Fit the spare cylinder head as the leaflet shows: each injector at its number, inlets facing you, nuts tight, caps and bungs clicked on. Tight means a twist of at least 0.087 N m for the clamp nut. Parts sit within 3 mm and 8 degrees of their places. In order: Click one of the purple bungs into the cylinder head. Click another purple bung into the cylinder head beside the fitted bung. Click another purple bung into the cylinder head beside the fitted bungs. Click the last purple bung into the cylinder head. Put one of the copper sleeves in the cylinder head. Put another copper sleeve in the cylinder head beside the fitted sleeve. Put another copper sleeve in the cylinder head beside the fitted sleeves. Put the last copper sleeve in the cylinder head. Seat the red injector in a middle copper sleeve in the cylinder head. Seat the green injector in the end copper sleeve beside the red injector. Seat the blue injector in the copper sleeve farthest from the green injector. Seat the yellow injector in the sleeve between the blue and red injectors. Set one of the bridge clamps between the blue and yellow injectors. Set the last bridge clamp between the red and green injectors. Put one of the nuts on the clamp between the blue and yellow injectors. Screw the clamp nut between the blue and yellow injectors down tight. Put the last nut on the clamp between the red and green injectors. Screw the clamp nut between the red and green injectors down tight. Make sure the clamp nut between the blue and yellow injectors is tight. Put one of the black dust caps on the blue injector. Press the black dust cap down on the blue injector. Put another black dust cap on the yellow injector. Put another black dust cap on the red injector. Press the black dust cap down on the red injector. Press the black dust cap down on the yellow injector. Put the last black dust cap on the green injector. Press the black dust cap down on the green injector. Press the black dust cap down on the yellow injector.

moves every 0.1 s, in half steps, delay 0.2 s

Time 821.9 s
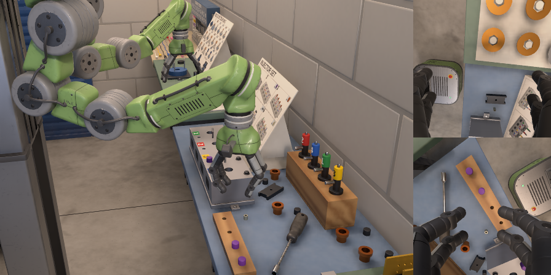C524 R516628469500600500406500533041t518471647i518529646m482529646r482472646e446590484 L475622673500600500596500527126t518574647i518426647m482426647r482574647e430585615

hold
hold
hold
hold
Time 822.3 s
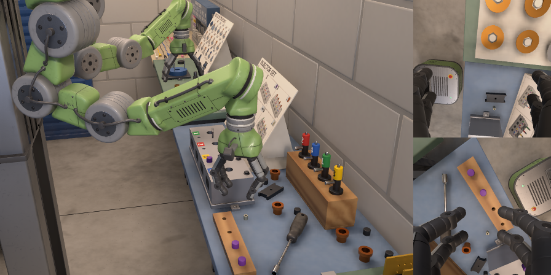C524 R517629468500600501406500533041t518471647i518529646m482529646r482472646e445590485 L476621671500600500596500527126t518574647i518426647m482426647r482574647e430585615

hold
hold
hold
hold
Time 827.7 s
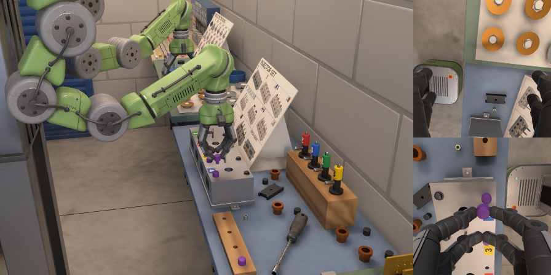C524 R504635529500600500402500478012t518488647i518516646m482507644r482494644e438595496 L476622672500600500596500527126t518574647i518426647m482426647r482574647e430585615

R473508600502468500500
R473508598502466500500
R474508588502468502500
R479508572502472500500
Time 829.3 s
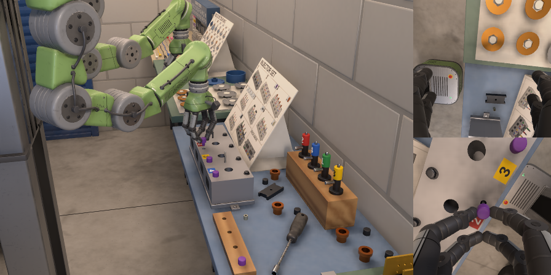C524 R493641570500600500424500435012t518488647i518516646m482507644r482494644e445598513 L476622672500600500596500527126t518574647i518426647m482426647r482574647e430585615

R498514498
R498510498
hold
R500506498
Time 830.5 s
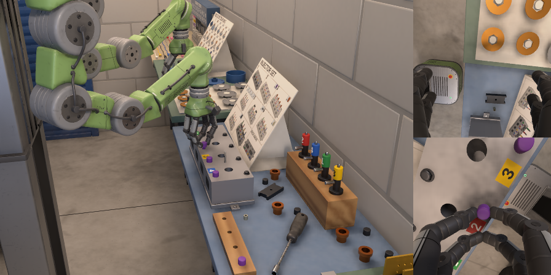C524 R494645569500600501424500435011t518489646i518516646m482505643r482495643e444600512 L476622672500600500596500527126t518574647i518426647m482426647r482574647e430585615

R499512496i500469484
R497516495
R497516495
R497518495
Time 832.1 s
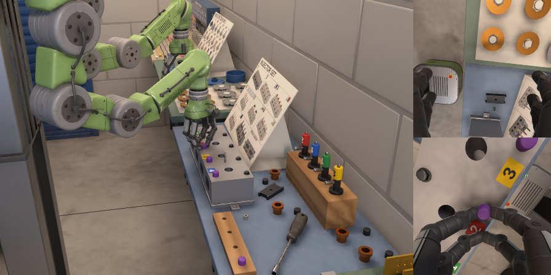C524 R494647569501600501424501435010t518489646i518516645m482505643r482495643e444601512 L476622672500600500596500527126t518574647i518426647m482426647r482574647e430585615

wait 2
R497512497t500511495i500483494m500488494r500512494
R500506498t500501500i500499500m500499500r500501500
R500502498t500499500i500501500m500501500r500499500
R500500498t500498500i500501500m500501500r500499500
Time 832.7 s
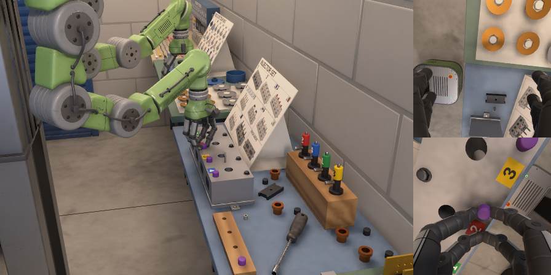C524 R494647569501600501424501435011t518489646i518516645m482505643r482495643e444601512 L475622672500600500596500527126t518574647i518426647m482426647r482574647e430585616

R498498498500500502500t500497500i500501500m500502500r500498500
R497496497t500497500i500501500m500502500r500498500
R497492497t500491500i500508500m500511501r500489501
R499488496t500486500i500515500m500518502r500482502
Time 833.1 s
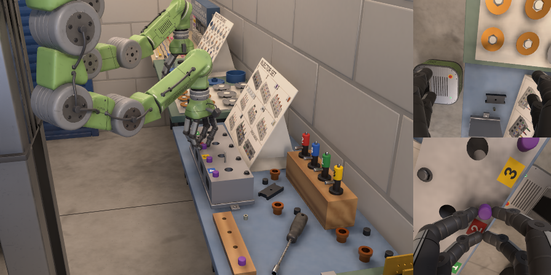C524 R494646570500600500424500435017t518487646i518520646m482508644r482492644e444600512 L476622672500600500596500527126t518574647i518426647m482426647r482574647e430585615

R500478490t500487500i500512500m500517502r500482502
R503468477i500505501m500512502
R508464453500502500500i500499500r500493501
R511468428500506500500i500497501m500503501
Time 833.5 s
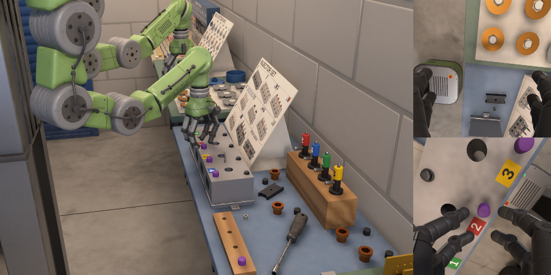C524 R494644569500600501424500435041t518474646i518531646m482522646r482478646e444599512 L476622672500600500596500527126t518574647i518426647m482426647r482574647e430585615

R515474409500506500500i500498500m500502500
R519478400498506500500
R521480399498506500500i500499500e481476461 Le500502502
R525480400498508500500
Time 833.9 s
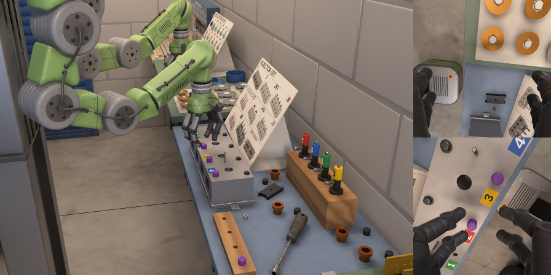C524 R496637555500600501422501437042t518471646i518530647m482528647r482471646e441596505 L476622672500600500596500527126t518574647i518426647m482426647r482574647e430585615

R531482401498508500500e494490475
R538488402498506500500
R542492403498506500500
R542494403498506500500e513500487
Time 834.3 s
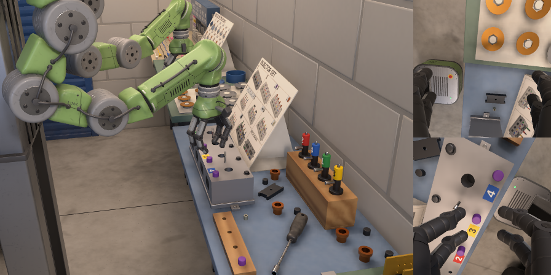C524 R503633532500600502419501442042t518471646i518529647m482529647r482471647e438593496 L476622672500600500596500527126t518574647i518426647m482426647r482574647e430585616

R539498401498506498500
R538500402498506498500
R531506399498506500500
R523512399498506500500
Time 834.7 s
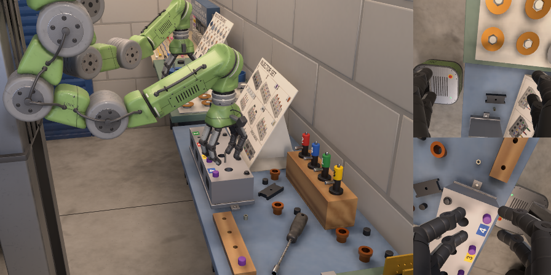C524 R511632514500600501417500445042t518471646i518529647m482529647r482471647e440593494 L476622672500600500596500527126t518574647i518426647m482426647r482574647e430585616

R512520399498506498500
R506526398498506498500
R501536402500506498500
R499542404500506498500
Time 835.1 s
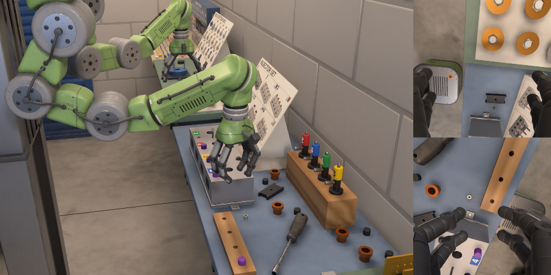C524 R516634493499600501414500449041t518471646i518529647m482529647r482471647e442593490 L476622672500600500596500527126t518574647i518426647m482426647r482574647e430585616

R498546406498506500500e502514483
R496548409498508500500e504510483
R495546413498508498500e504516483 Le500498500
R493544422498506498500
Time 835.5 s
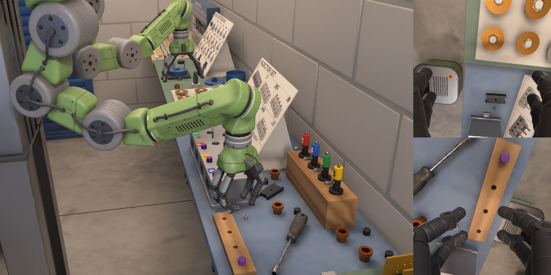C524 R516643472499600501412500452041t518471646i518529647m482529647r482471647e443596486 L476622672500600500596500527126t518574647i518426647m482426647r482574647e430585616

R495534440
R497524460500502498500
R500512480
hold
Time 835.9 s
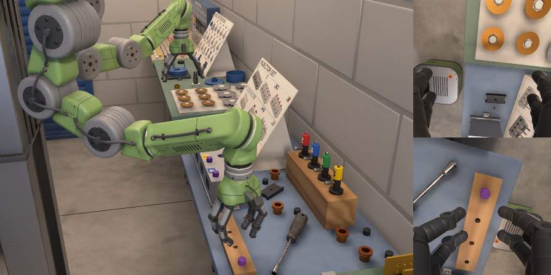C524 R515652455499600501410500456041t518471646i518529647m482529647r482471647e444600482 L476622672500600500596500527126t518574647i518426647m482426647r482574647e430585616

hold
hold
hold
hold
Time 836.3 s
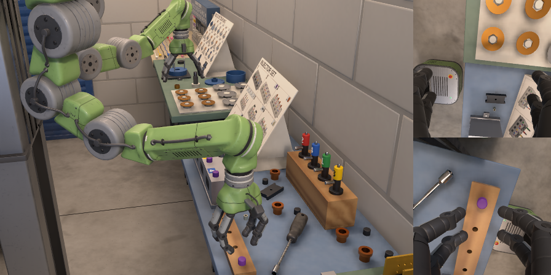C524 R516653454500600501410500457041t518471646i518529647m482529647r482471647e444600482 L476622672500600500596500527126t518574647i518426647m482426647r482574647e430585616

R498500500
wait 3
R498522500t500505500i500494500m500494500r500505500
R498546500498500500500t500510500i500489500m500489500r500511500
R498550498t500511500i500488500m500488500r500512500
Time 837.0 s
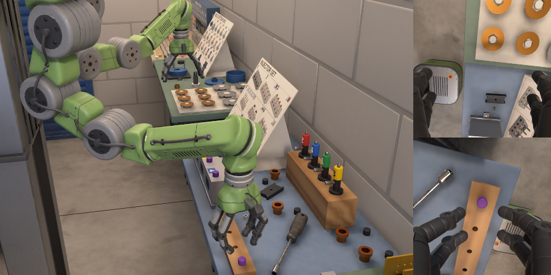C524 R515654454500600501410500457041t518471646i518529647m482529647r482471647e444600482 L476622672500600500596500527126t518574647i518426647m482426647r482574647e430585616

R498538498t500511501i500487500m500488500r500512500
R498520498t500506501i500495500m500495500r500505500
Rt500504499i500493498m500493498r500507498
Rt500506497i500489496m500490496r500510496
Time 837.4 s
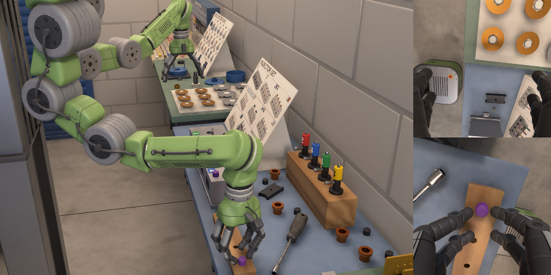C524 R515663454500600500410500457015t518484647i518516647m482516647r482484647e444604482 L476622672500600500596500527126t518574647i518426647m482426647r482574647e430585616

Rt500507497i500488495m500489496r500511496
Rt500508497i500488496m500491497
Rt500508497
Rr500504499
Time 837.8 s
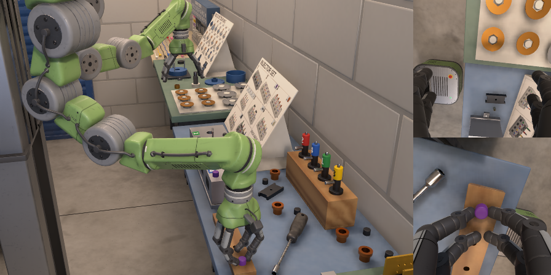C524 R515663454500600500410500457013t518485646i518514646m482507644r482492644e444604482 L476622672500600500596500527126t518574647i518426647m482426647r482574647e430585616

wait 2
R498498500
R498482500
R498460498
R500432498
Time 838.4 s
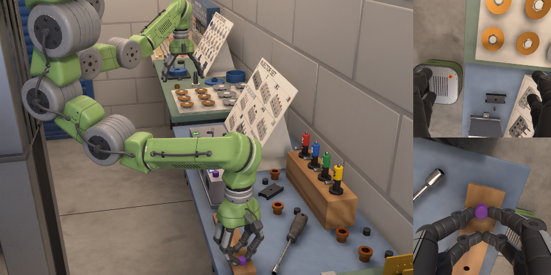C524 R515662454500600500410500457013t518485646i518514646m482506644r482493644e444604482 L476622672500600500596500527126t518574647i518426647m482426647r482574647e430585616

R498414502500498500500
R501404512500496502500
R504404526500494502500
R504426556500492502500
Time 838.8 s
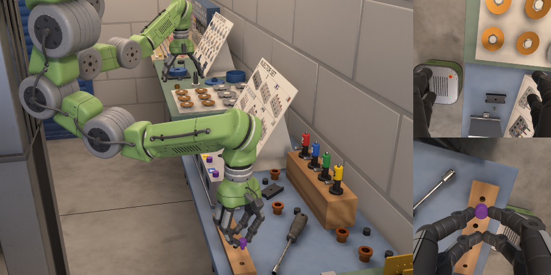C524 R515648455500600500410500456013t518485646i518514646m482506644r482493644e444599482 L476622672500600500596500527126t518574647i518426647m482426647r482574647e430585616

R505456585502492502500
R502480602502494502500
R501492606500496500500
R499498607500496500500
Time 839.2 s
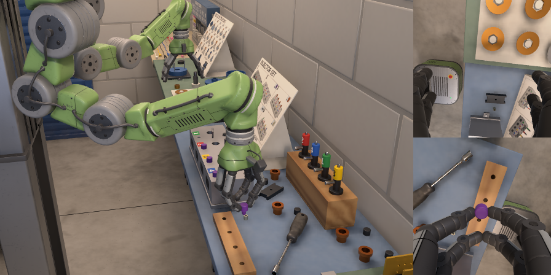C524 R517635468500600500413500451013t518485646i518514646m482506644r482493644e444592484 L476622672500600500596500527126t518574647i518426647m482426647r482574647e430585616

R495500608502496502500
R491500607502494502500
R487500605502494500500
R476500604502496500500
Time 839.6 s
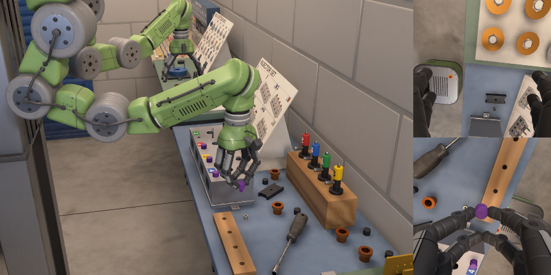C524 R517634491499600499414499449013t518485646i518514646m482506644r482493644e443593489 L476622672500600500596500527126t518574647i518426647m482426647r482574647e430585616

R467500600502496500500
R461500599502496500500
R456498598502496502500
R453498594502496502500
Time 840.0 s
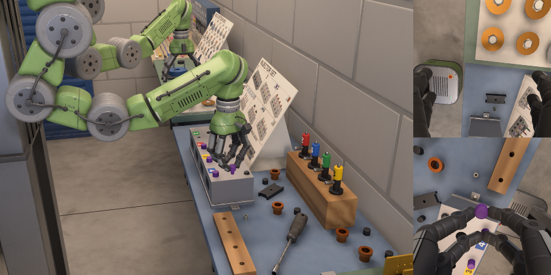C524 R511635513500600499416499446013t518485646i518514646m482506644r482493644e441594493 L476622672500600500596500527126t518574647i518426647m482426647r482574647e430585615

R451500595502494500500
R454502596502494500500
R460502597502494502500e506496525
R467504600502496502500e514492534
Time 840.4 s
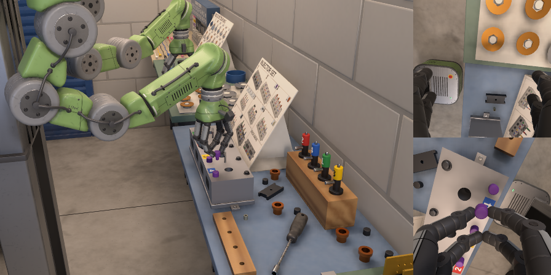C524 R501635537500600499418500442013t518485646i518514646m482506644r482493644e439596498 L476622672500600500596500527126t518574647i518426647m482426647r482574647e430585616

R474504602502496500500e519490541
R477506601502496500500e523494548
R479506601504496501500
R480508603504494501500
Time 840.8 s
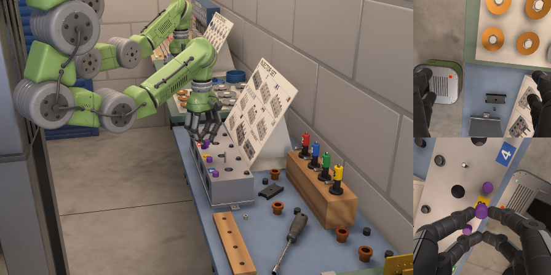C524 R495636556500600499420499440013t518485646i518514646m482506644r482493644e441594504 L476622672500600500596500527126t518574647i518426647m482426647r482574647e430585615

R480506603
R479506597502496500500
R481506588504496499500
R485504569504496499500
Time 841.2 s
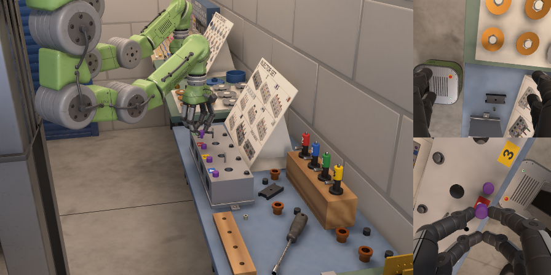C524 R491638578499600499422499437013t518485646i518514646m482506644r482493644e446594517 L476622672500600500596500527126t518574647i518426647m482426647r482574647e430585615

R490502547
R497500521
R499498504
hold
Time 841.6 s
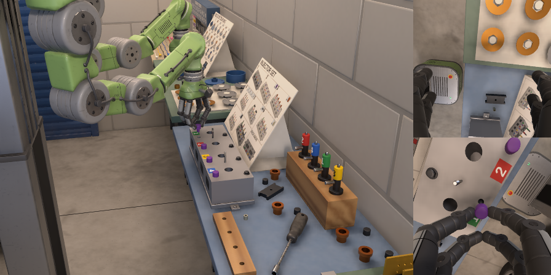C524 R488639592499600499424499436013t518485646i518514646m482506644r482493644e449593528 L476622672500600500596500527126t518574647i518426647m482426647r482574647e430585615

hold
hold
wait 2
R499498496
hold
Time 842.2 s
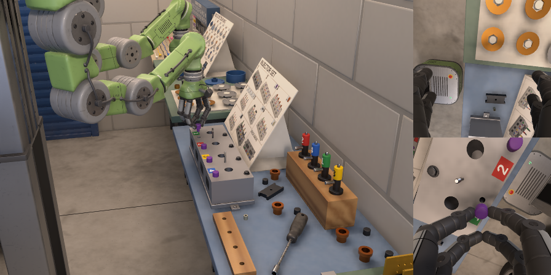C524 R488639592499600500423500436013t518485646i518514646m482506644r482493644e449593528 L476622672500600500596500527126t518574647i518426647m482426647r482574647e430585615

hold
hold
R501506494
R500512492
R500516492
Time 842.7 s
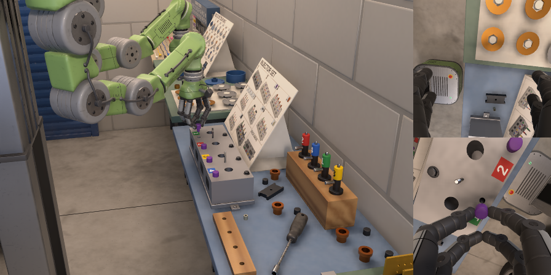C524 R488639592499600500423500436013t518485646i518514646m482506644r482493644e449593528 L476622672500600500596500527126t518574647i518426647m482426647r482574647e430585615

R499516494
R499516496
R500514498
R498512498
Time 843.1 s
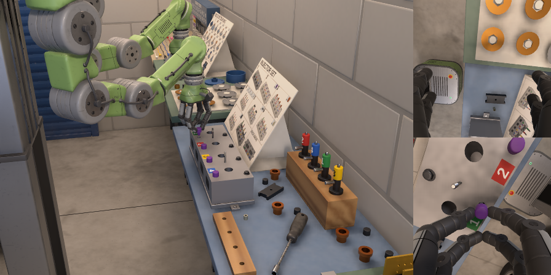C524 R489642591499600500423500436013t518485646i518514646m482506644r482493644e449595527 L476622672500600500596500527126t518574647i518426647m482426647r482574647e430585615

R497510497
Ri500488495
hold
R500504498
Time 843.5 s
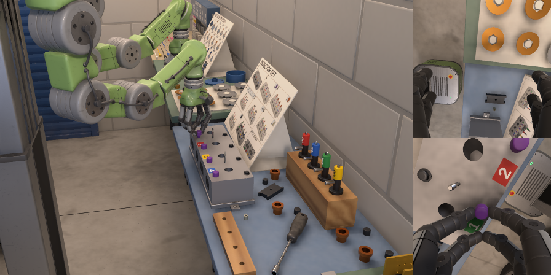C524 R489645591500600500423500436012t518485646i518514646m482506644r482493644e448596527 L476622672500600500596500527126t518574647i518426647m482426647r482574647e430585615

hold
Rt500510496i500484493m500492496r500508496
Rt500520491i500471485m500480488r500520488
R499502496t500529483i500460473m500468477r500532477
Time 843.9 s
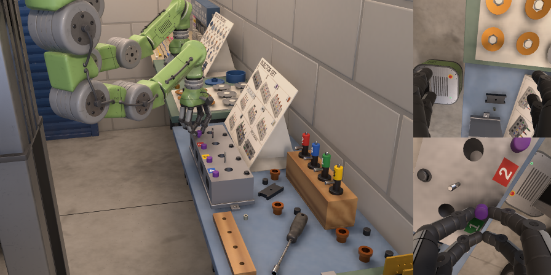C524 R489645591500600500423500436012t518485646i518514646m482506644r482493644e448596527 L476622672500600500596500527126t518574647i518426647m482426647r482574647e430585615

Rt500529483i500460473
Rt500529483i500459473m500469478
R497504497
hold
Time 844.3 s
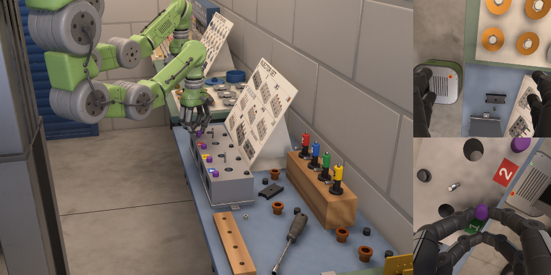C524 R489645591500600500423500436010t518487645i518513645m482505643r482495643e448596527 L476622672500600500596500527126t518574647i518426647m482426647r482574647e430585615

R499508494
R499512494
R497514495
R495514497
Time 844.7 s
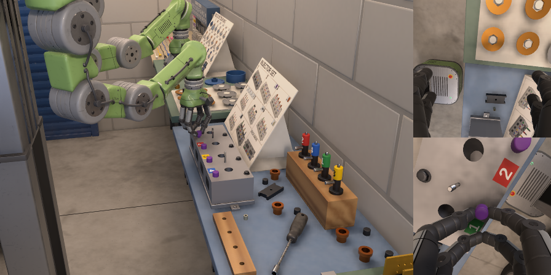C524 R489645591500600501423500436010t518487645i518513645m482505643r482495643e448596527 L476622672500600500596500527126t518574647i518426647m482426647r482574647e430585615

R497516495
R498518492
hold
R497518495
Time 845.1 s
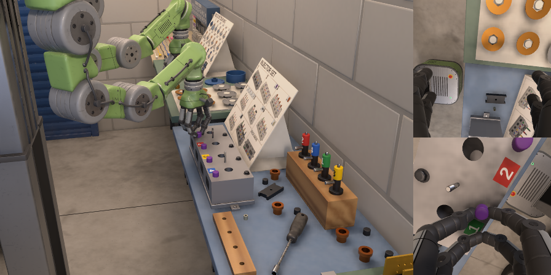C524 R489646591500600501424501436010t518487645i518513645m482505643r482495643e448597526 L475622672500600500596500527126t518574647i518426647m482426647r482574647e430585615

hold
hold
hold
R497510495t500522489i500467482m500476485r500524485
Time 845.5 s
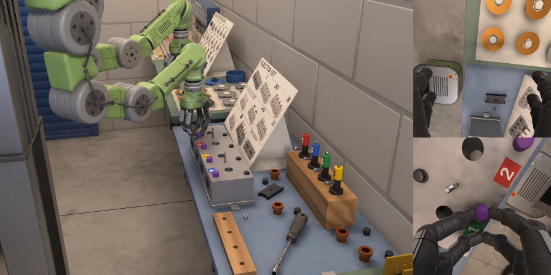C524 R489647591500600500424500436010t518487645i518513645m482505643r482495643e448597526 L475622672500600500596500527126t518574647i518426647m482426647r482574647e430585615

R499506496t500508497i500488496m500491496r500509496
R499502496t500499500i500500501m500501500r500499500
R499498496t500499500i500501500
R499498496t500499500i500501500m500501500r500499500
R499496496t500499500i500502500m500501500r500499500
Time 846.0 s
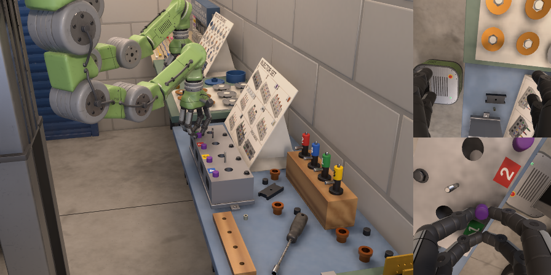C524 R489647591500600500423500436013t518485646i518514646m482506643r482493643e448597527 L476622672500600500596500527126t518574647i518426647m482426647r482574647e430585615

R499492496t500495500i500505500m500507501r500493501
R498486498t500486500i500513500m500517502r500483502
R498474498t500488500i500511500m500518502r500483502
R499460496500504500500t500494501m500514502r500486502
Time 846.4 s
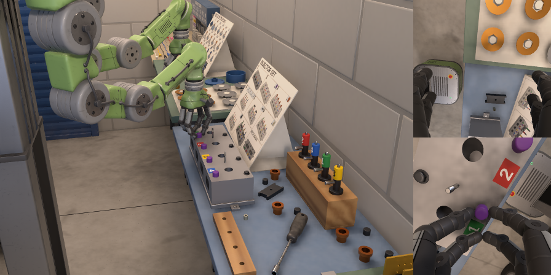C524 R489646591500600500423500436018t518483646i518517646m482508644r482491644e448597526 L476622672500600500596500527126t518574647i518426647m482426647r482574647e430585615

R509444484500508500500
R518438469500510500500m500504501r500496501
R523454458500514500500
R528476453498516500500
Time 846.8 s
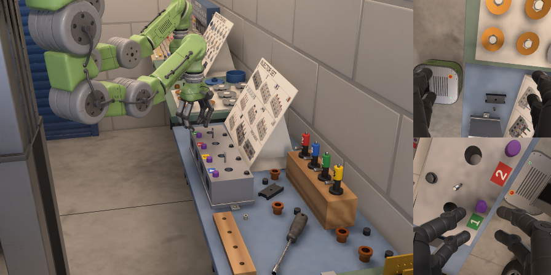C524 R490638590500600501422500438039t518472647i518527646m482526646r482474646e449593526 L476622672500600500596500527126t518574647i518426647m482426647r482574647e430585615

R535492445498516500500
R541498436498514500500
R549498424500514500500
R555500414500516500500
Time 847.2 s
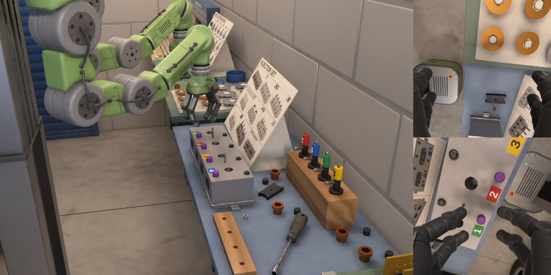C524 R497632579500600501415500448039t518473647i518528646m482528647r482473647e451591520 L476622672500600500596500527126t518574647i518426647m482426647r482574647e430585615

R558500409498518498500
R558498409498518498500
R558500409498518500500
R560500411500518500500
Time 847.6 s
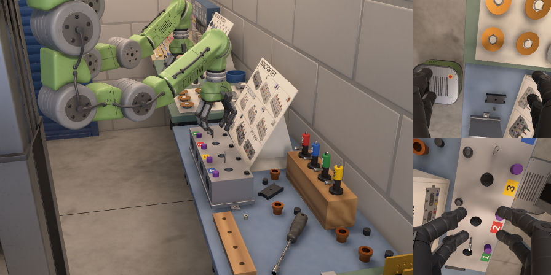C524 R508632563500600501410500457039t518473647i518528646m482528647r482473647e452591514 L476622672500600500596500527126t518574647i518426647m482426647r482574647e430585615

R558500411500518498500
R558498409498516498500
R558498409498516498500
R558498409500518500500
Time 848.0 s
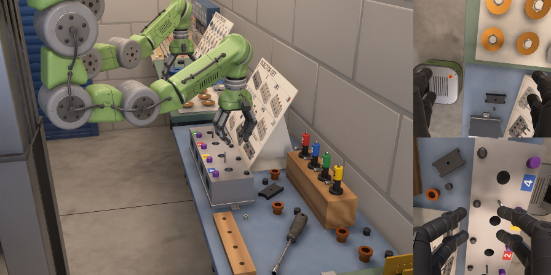C524 R522632542500600501404500471039t518473647i518528646m482528647r482473647e458591506 L476622672500600500596500527126t518574647i518426647m482426647r482574647e430585615

R558500409500518500500
R558500409500518498500
R553500416498520498500
R547506426498522498500
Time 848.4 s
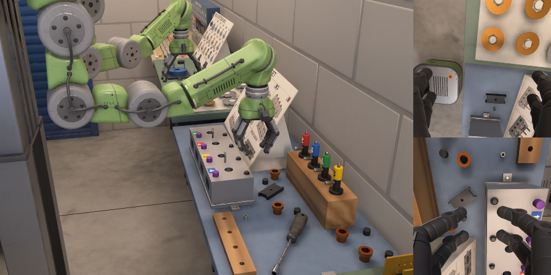C524 R533632525499600501402499482039t518473647i518528646m482528647r482473647e463590502 L476622672500600500596500527126t518574647i518426647m482426647r482574647e430585615

R539532438500520498500
R530560452500516498500
R516578472500514498500
R504584489500512498500e495534497
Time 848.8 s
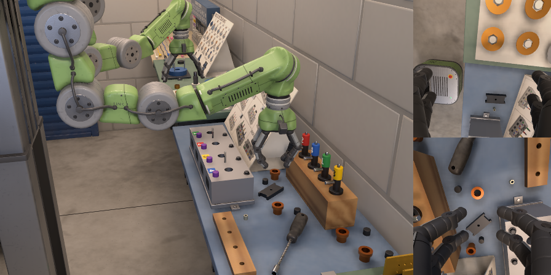C524 R544635509499600501400499497039t518473647i518528646m482528647r482472647e470590497 L476622672500600500596500527126t518574647i518426647m482426647r482574647e430585615

R496572499500510498500
R494550501500508498500
R497524503
R498508500
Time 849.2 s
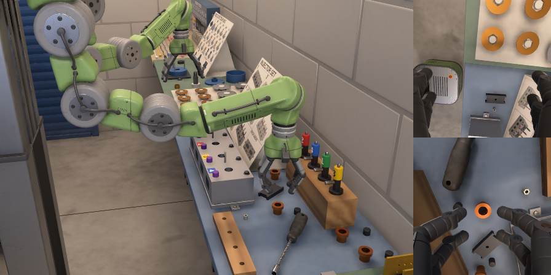C524 R546651505499600500400499506039t518473647i518528646m482528647r482472647e471597495 L476622672500600500596500527126t518574647i518426647m482426647r482574647e430585615

hold
hold
R498524500t500503500i500498501m500497500r500503500
R498546500t500509500i500493501m500492500r500508500
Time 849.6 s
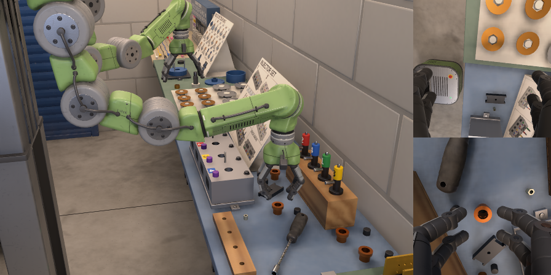C524 R546655506500600500400500507039t518473647i518528646m482528647r482472647e470598495 L476622672500600500596500527126t518574647i518426647m482426647r482574647e430585615

R496550501t500513500i500489500m500488500r500512500
R498536500t500513500i500487500m500488500r500512500
R498520498t500506500i500488500m500489500r500511500
R498506498t500505500i500495500m500495500r500505500
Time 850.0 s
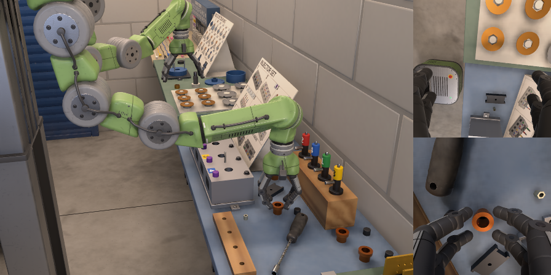C524 R546663506499600500400499507021t518483647i518520647m482520647r482481647e470601496 L476622672500600500596500527126t518574647i518426647m482426647r482574647e430585615

Rt500502499m500499499r500501499
R498498498t500506498i500496498m500495498r500504498
Rt500507497i500492496m500492496r500507496
Rm500492497r500507497
